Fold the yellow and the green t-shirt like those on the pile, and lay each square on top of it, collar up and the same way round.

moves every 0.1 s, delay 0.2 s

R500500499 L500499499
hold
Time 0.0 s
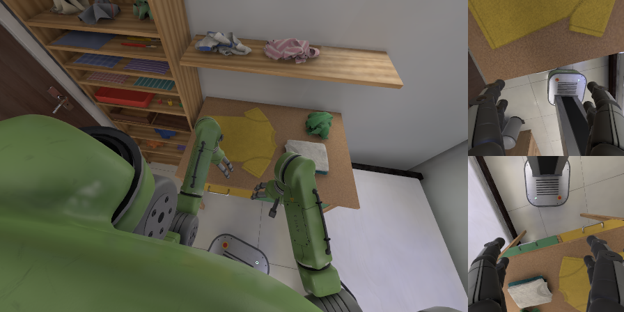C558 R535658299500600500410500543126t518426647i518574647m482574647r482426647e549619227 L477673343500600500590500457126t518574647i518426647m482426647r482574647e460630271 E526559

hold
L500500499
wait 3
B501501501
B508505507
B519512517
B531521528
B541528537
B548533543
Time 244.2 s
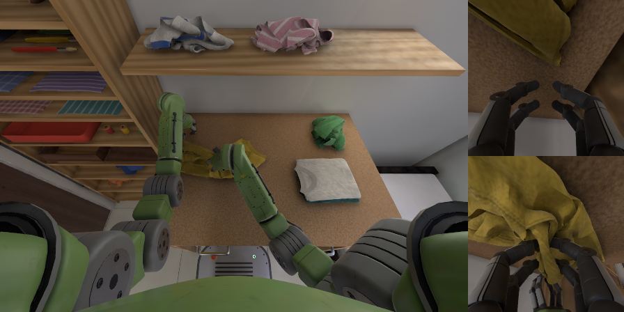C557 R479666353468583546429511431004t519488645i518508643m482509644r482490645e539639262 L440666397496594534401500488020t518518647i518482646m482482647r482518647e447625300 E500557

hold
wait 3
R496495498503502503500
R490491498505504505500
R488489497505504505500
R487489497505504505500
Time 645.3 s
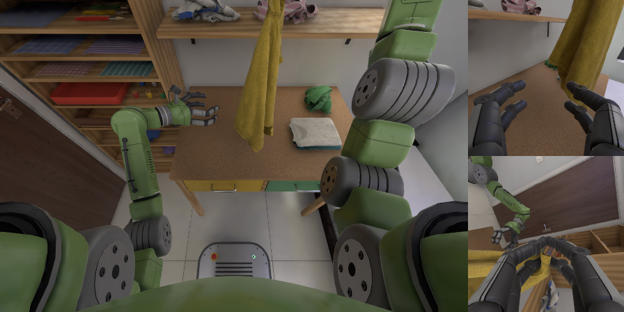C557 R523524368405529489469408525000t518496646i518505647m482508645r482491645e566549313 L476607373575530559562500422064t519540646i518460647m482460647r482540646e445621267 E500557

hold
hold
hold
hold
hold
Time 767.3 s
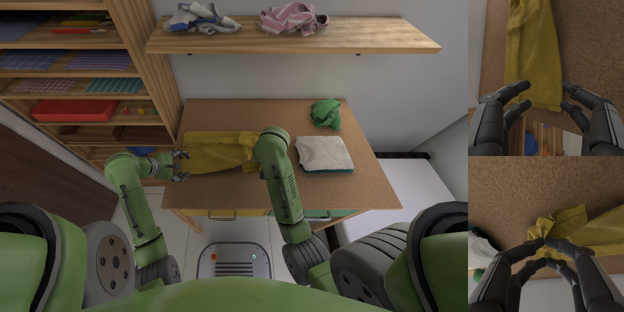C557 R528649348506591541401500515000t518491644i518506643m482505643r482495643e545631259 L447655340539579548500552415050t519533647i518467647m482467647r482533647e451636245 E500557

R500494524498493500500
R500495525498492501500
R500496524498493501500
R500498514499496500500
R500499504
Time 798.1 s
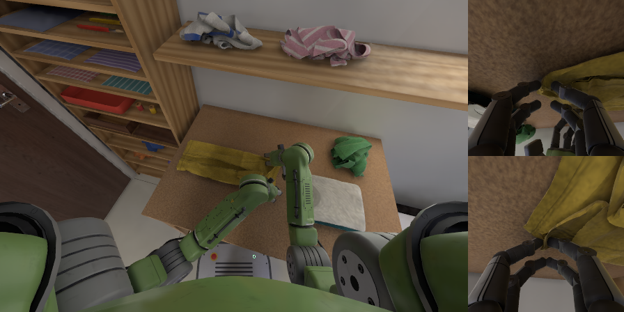C557 R544672360490585551402500482003t518490645i518508644m482506643r482493643e548639253 L537672322538585536432500573016t518515646i518484647m482484646r482516646e455642253 E500557

Ri500497499m500499500r500501500 Lt500499500i500502500m500502500r500499500
Rt500501500i500499500m500501501r500499501 Lt500497500i500504499m500504499r500496499
Rt500502499i500497499m500499500r500501500 Lt500492497i500511496m500511496r500489496
Rt500507497i500490496m500492497r500508497 Lt500484493i500522490m500521490r500479490
Rt500513494i500482491m500484492r500516492 Lt500479489i500528483m500527484r500473484
Rt500520490i500473484m500475485r500526485 Lt500478488i500529482m500527483r500473483
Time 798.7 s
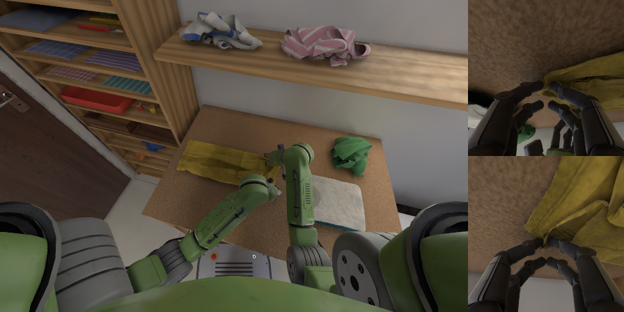C557 R544672360490585551402500482003t518490645i518508644m482506644r482493644e548639253 L537672322538585536432500573002t518510645i518492644m482494644r482506644e455642253 E500557

Rt500522488i500470482m500473483r500527483 Li500529481r500473483
Rt500522488m500473483r500527483 Lt500478488i500530481m500527483
hold
Ri500470481r500527483
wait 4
L500500500
R500500500
L500500499
hold
hold
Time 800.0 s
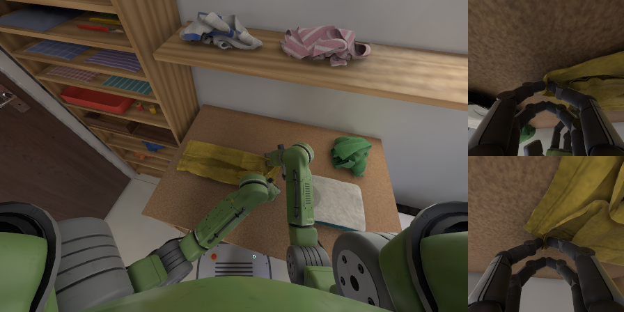C557 R544672360490585551402500482001t518491645i518508644m482505643r482495643e548639253 L537672322538585536432500573000t518509645i518493644m482495643r482505643e455642254 E500557

R508496498 L508496496
R516491496 L516492494
R517485495 L517485494499500499500
R512480496500500499500 L512480495
R503477499500499498500 L503477498498500499500
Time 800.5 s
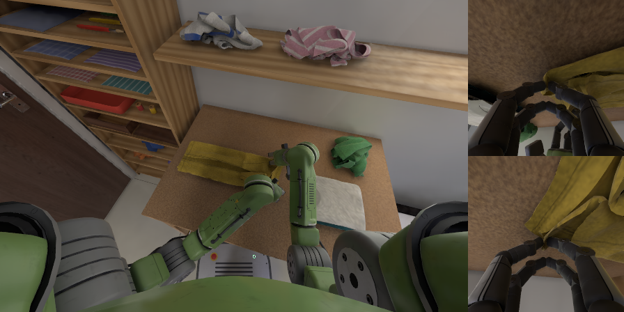C557 R549669359490585551402500482001t518491645i518508644m482505643r482495643e548639253 L542669320539585535432500573000t519509645i518493644m482495643r482505643e458641255 E500557

R494477501 L494477501498499498500
R484478504500499499500 L484479504498499498500
R478480505501499499500 L478481506498499498500
R475485506501499498500 L475484507498500498500
R475489506500498498500 L475488506498500498500r500473483
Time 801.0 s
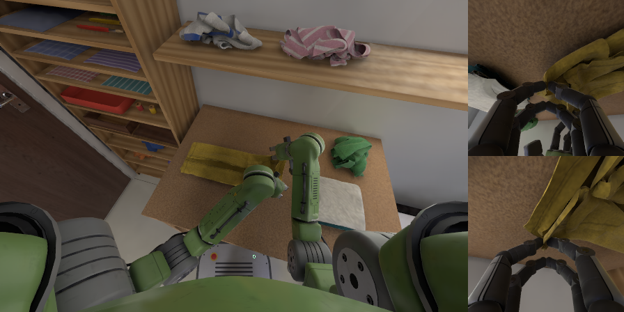C557 R545658360492585552402502481001t518491645i518508644m482505643r482495643e548636257 L538658321541585533431505573000t518509645i518493644m482495643r482505643e458638256 E500557

R475492506 L475492506498499498500
R476493506500499499500 L475495507497499498500
R475495505500498499500 L475495507497499498500
R474495506501498499500 L474495507498499498500
R473496506501498499500 L473497507498499498500
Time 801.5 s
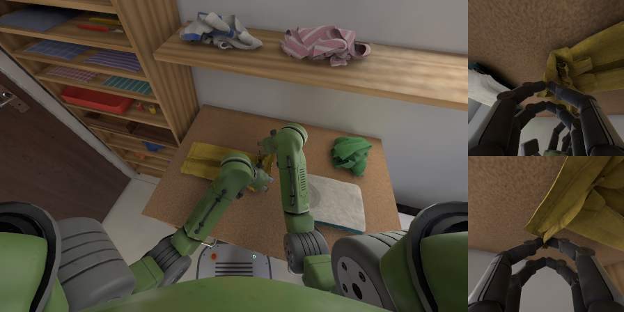C557 R532654363493586551402505478001t519491645i518508644m482505643r482495643e546634263 L525654325544585529431511572000t518509645i518492644m482495643r482505643e454637254 E500557

R473497506500499499500 L473497507498499498500
R473497507500499498500 L473497507497499498500
R473497507500498498500 L473498507497499498500
R473499506500498499500 L474499507497500497500
R474499506501498499500 L474499507498499497500
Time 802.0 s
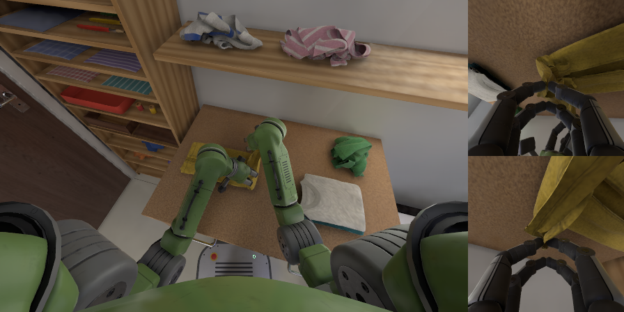C557 R517653368494586551403508475001t519491645i518508644m482505643r482495643e542632269 L509652330548584526431518570000t518508645i518492644m482495643r482505643e451636252 E500557

R474499506501498499500 L474500507498499498500
R474499506501498498500 L474500507497499498500
R475499506 L474499507497499497500
R475499506500498498500 L474500507497499497500
R475499506500498498500 L474500507497499498500
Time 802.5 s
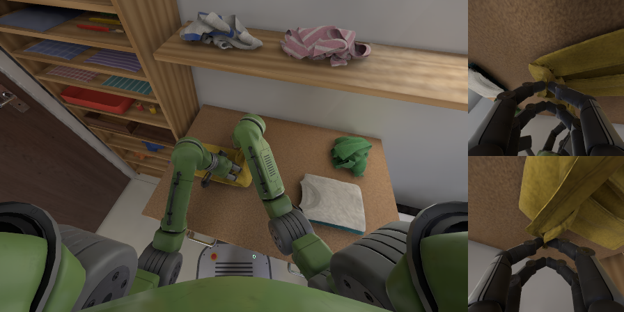C557 R504653371495585552404511473001t519491645i518508644m482505643r482495643e537630275 L497652333552582523431525568000t518508645i518492644m482495643r482505643e450635252 E500557

R474499506501498499500 L475499507497499498500
R474499506501498499500 L474499507497499497500
R474499506501498498500 L475500507497499497500
R474499506 L474500507498499497500
R475499506501498499500 L475500507498499498500
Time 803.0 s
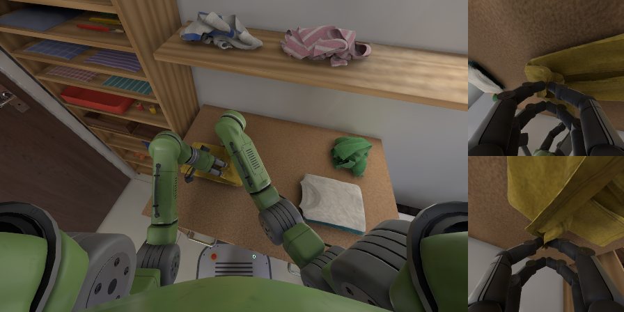C557 R491653375497585552406514470001t519491645i518508644m482505643r482495643e530627280 L483652337556581519431532565000t518508645i518492644m482495643r482505643e449633255 E500557

R475499506500498499500 L475500507498499498500
R475499506500498499500 L475500506497499498500
R475501506501499499500 L474501506
R475502506501499499500 L474503507498500498500
R474503506501499499500 L474504507498500498500
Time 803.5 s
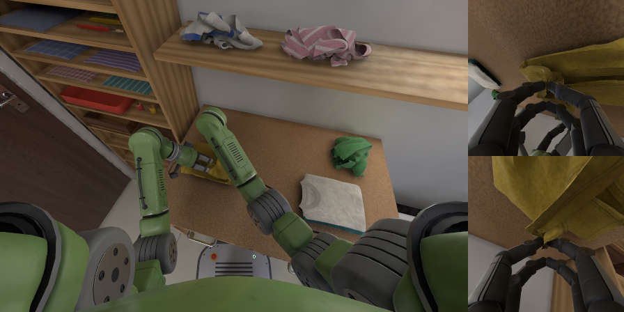C557 R476653379498585552407517468001t519491645i518508644m482505643r482495643e522623286 L468653341560579516432538563000t518508645i518492645m482495643r482505643e447631260 E500557

R475504506501498499500 L475504507498499498500
R475505505 L476505506498499498500
R476505505500499499500 L476505506498499499500
R477505505500499499500 L476506506498499499500
R478506505501499499500 L477507506
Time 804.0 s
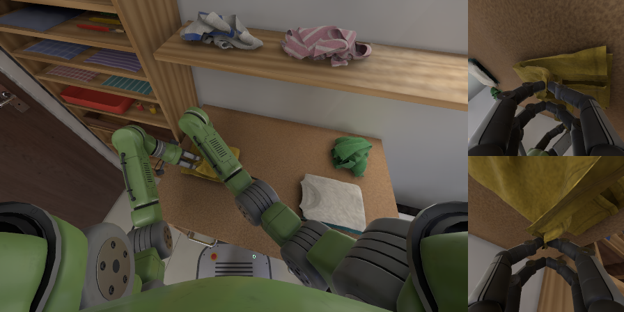C557 R462656382499585552408520466001t519491645i518507644m482505643r482495643e513618291 L455656345563577514433544560000t518508645i518492645m482495643r482505643e443629267 E500557

R478510505 L478510506499499499500
R478512505501498500500t500522487 L479512505499499499500
R479514505 L480514505498500499500
R482514505500499499500 L481514505499500499500
R489509502 L488509503
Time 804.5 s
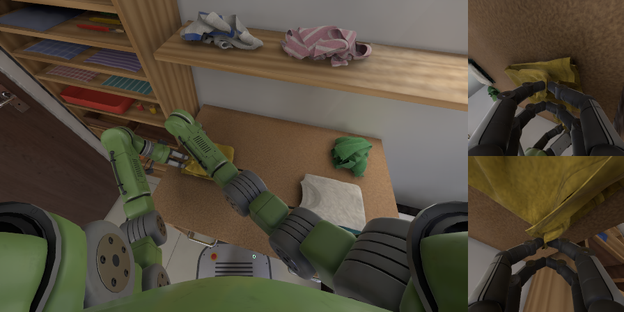C557 R452662385499585553409521465001t519491645i518508644m482505643r482495643e505612296 L444661348565575512434547559000t518508645i518492645m482495643r482505643e438628273 E500557

R496502500
L501499498
hold
hold
hold
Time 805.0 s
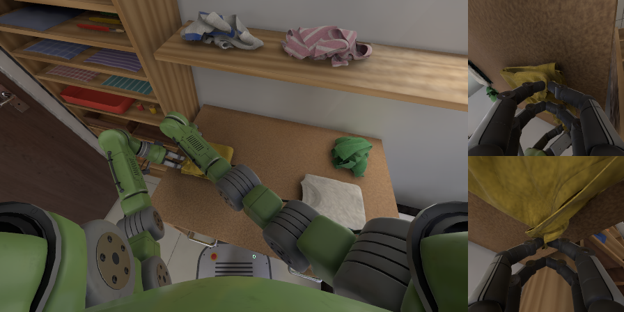C557 R448664386500585553409522464001t519491645i518508644m482505643r482495643e502610297 L441664349565575512434548559000t518508645i518492645m482495643r482505643e436628274 E500557

hold
R502499499 L501499500
hold
L502499499
Le498505503
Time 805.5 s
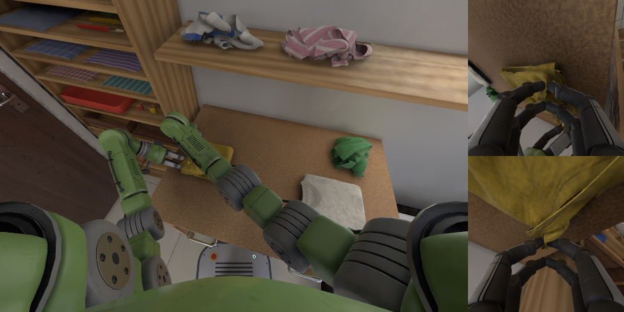C557 R449664386500585553409522464001t519491645i518508644m482505643r482495643e503610297 L441664349565575512434548558000t518508645i518492645m482495643r482505643e436628274 E500557

hold
hold
hold
R500501499t499520489i500472484m500476485r500525485 L500500499t500481489i500528483m500524485r500476485
R499502499t499510495i500485493m500488494r500512494 L499501500t500491495i500515492m500512494r500488494
R499503499499498503500t500497500i500503500m500506501r500494501 L498501501502500502500t500505501i500497500m500494502r500506502
